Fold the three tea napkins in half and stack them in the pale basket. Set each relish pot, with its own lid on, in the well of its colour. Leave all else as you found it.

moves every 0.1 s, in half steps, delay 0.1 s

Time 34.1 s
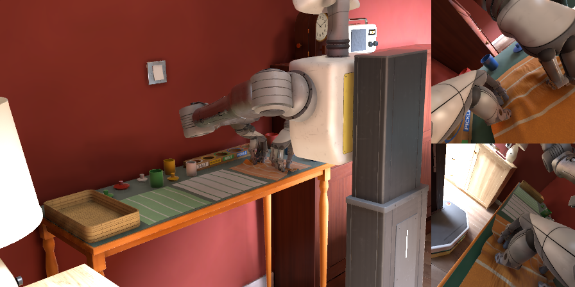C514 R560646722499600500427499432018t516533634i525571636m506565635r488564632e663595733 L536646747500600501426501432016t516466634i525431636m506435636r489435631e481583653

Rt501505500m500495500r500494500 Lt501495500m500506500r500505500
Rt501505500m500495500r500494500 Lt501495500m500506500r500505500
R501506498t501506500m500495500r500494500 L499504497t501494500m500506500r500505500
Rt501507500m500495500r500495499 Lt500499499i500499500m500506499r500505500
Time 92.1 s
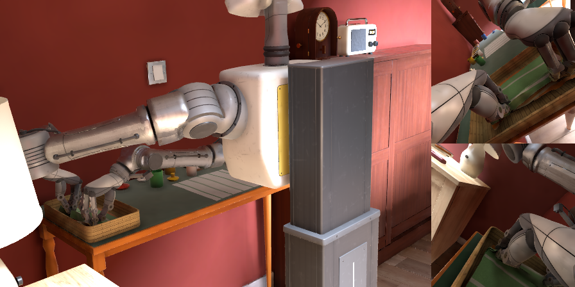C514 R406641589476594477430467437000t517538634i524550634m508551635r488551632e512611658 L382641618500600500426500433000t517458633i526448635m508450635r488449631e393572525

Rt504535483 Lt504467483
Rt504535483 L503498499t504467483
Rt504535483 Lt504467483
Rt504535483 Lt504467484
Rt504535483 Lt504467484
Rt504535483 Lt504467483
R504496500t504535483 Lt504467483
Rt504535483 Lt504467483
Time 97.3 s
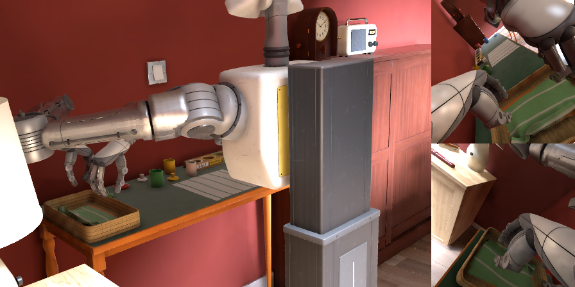C514 R417621598494600495425492434031t515528634i525574635m506576635r488573632e507595669 L390621624496600497425495434030t515472634i525426635m507425635r488426631e391563528

R487540500483500521500t501509501i500490500m500490500r500492500 L503536486489500512500t501491500i500509500m500510500r500507500
R487542498484500519500t501510501i500495500m500495500r500494500 L500538487489500512500t502490500i500511500m500505500
R489542495485500517500t500503500i500495500m500495500r500494500 L497540487490500511500t500498500i500505500m500505500r500506500
R490540493487500516500t501503500i500496500m500496500 L496540489493500510500t500498500i500504500m500504500r500505500e501512512
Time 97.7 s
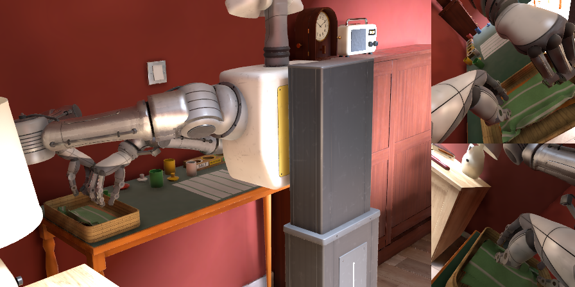C514 R413629598480596482428473436015t516535635i525566635m506566635r488567632e514606667 L390629621488599489427483434014t516464634i525434635m507434635r488432632e392565528

R491540491488500514500t501506498i500496499m500498499 L494538490494500508500t500498499i499502499m500501499e501510512
R493534492490500511500t501515495i499493497m500497498 L493534492495500506500t501487496i499508497m500503498
R495530493494500508500t500501500i500499500m500499500 L495530493497500505500t500500501i500501500m500501500
R496522494497500505500t500502499i500498500m500498500 L496520494498500504500t499501500m500500501
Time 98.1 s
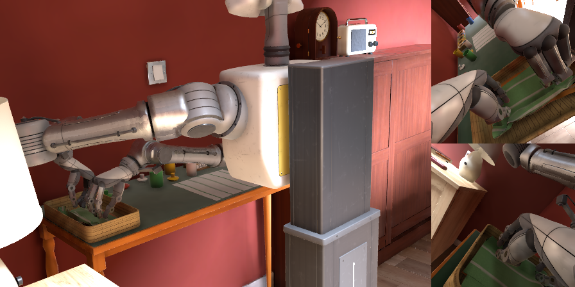C514 R411638596471592474431461439002t517543633i525560634m506563634r488563632e519614663 L388638619482597483428476435005t517460633i524439634m507437634r488437632e392567529

R500514496498500504500t500507497i499495498m500497499 L498512495t500492497i499504499m500503499
R501504498t499496502i500502501m500500501 L499504497t500501501i500499501m500500501
Rm500501501 Lt500495499i500503499m500502500
R503498499 Lt499507502i501496501m500499501
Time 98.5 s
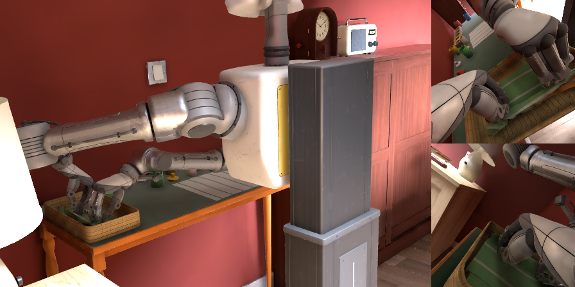C514 R409641595469591472432458440000t518546632i524559634m506560634r488563632e520617662 L387641618481597483428474435000t518455632i524442634m507439634r488437632e392568529

Lt499504501
Rt500499500 L503498499i500497501
R501498498 L501498498
R499498497 L498498495
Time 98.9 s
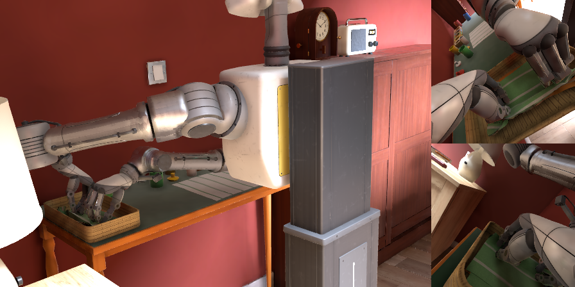C514 R409641595469591472432458440007t517539635i525562636m506562635r488563632e520617662 L387641618481597483428474435006t517461634i525438635m507438635r488437632e392568529

R496498494 L495498493
R494498490499500502500 L494498490
R492498489 L492498489
R492498489 L490498488
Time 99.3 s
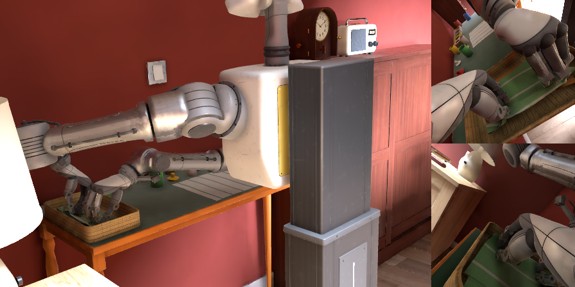C514 R408641594468591472432458440007t517539635i525562636m506562635r488563632e519616661 L385641617481597483428474435007t517461634i525438635m507438635r488437632e392568528

R492496489 L490498488
R491498491 L490498488499502502500
R493500492 L489498490
R494502490 L491500491
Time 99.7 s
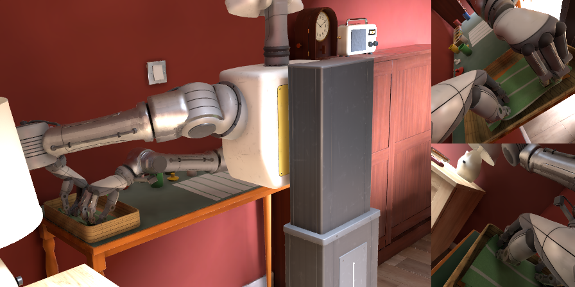C514 R406641592468591472433457440007t517539635i525562636m506562635r488563632e517616659 L383642614480596482428474436007t517461634i525438635m507438635r488437632e392568527

R494502490 L493500492
R495502493 L495500493
R497500496 L496500494
R501500498 L498500495
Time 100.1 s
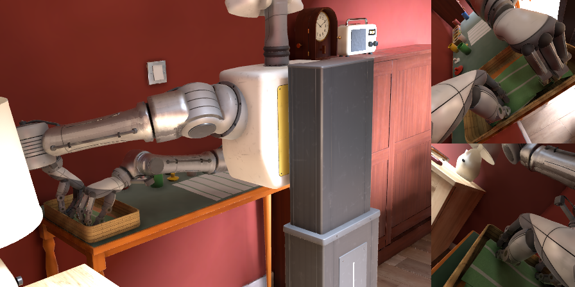C514 R404642590468591472433458440007t517539635i525562636m506562635r488563632e515616657 L380642613480596482428473436007t517461634i525438635m507438635r488437632e392568526

hold
L501498498
Lt500501501
hold
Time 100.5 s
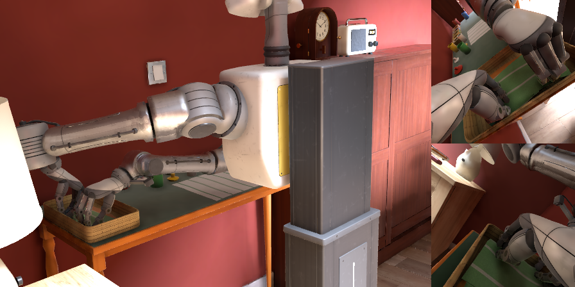C514 R403643590468591472433457440007t517539635i525562636m506562635r488563632e515616656 L380642612480596482428473436006t517461634i525438635m507438635r488437632e392568525

R503498499
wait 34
R504498502 L503496499
R507498504 L504492500
R508498506 L504490502
R510498507 L504488502
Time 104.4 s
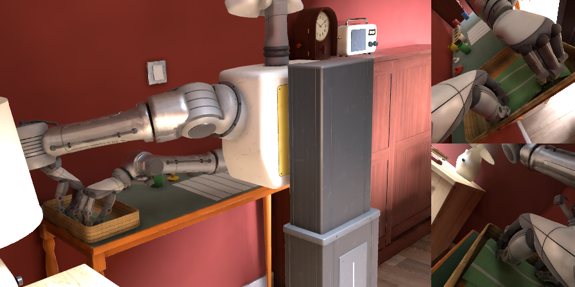C514 R404643590468590472433457440007t517539635i525562636m506562635r488563632e515616657 L380642612480596482428473436007t517461635i525438635m507438635r488437632e392567525

R511498510 L504488500
R512498508 L504488500
R509496505
R507496504 L502494501
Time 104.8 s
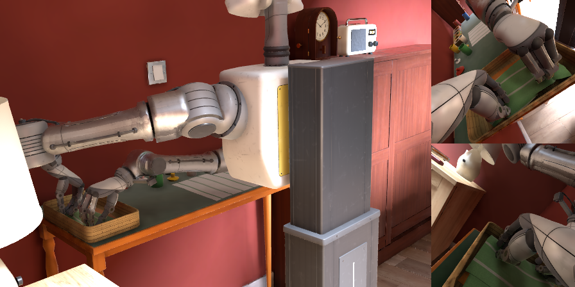C514 R406643592468590472433457440007t517539635i525562636m506562635r488563632e517616658 L380640612480596482428473436007t517461635i525438635m507438635r488437632e392567525

hold
L503496499
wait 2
R502490501501500498500i500501500m500501500 L503492499504500497500i500499500m500499500r500499500
R502480501503500495500t500499500r500501500 L502484501504500496500t500501499
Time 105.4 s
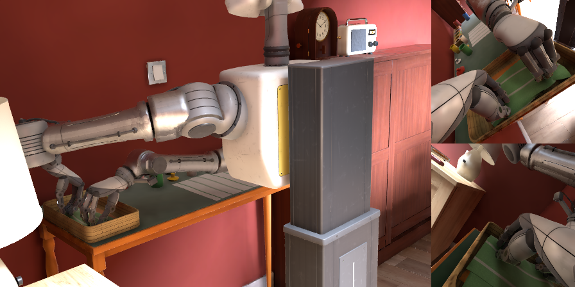C514 R406643592468590472433457440007t517539635i525562636m506562635r488563632e517616659 L380639612480596482428473436007t517461635i525438635m507438635r488437632e392566525

R503468499506500492500t500498500i500502500m500502500r500502500 L504476502505498494500t500502499i500498500m500498500r500498500
R505460498509500491500t500499500i500501500m500501500r500501500 L505470503508500493500t500501500i500499500m500499500r500499500
R507454499510500489500t499497500i500504500m500504500r500503500 L506468505510500489500t499503500i500496500m500496500r500497500
R508454502511500488500t500499500i500501500m500501500r500501500 L507466508508500488500i500498500m500498500
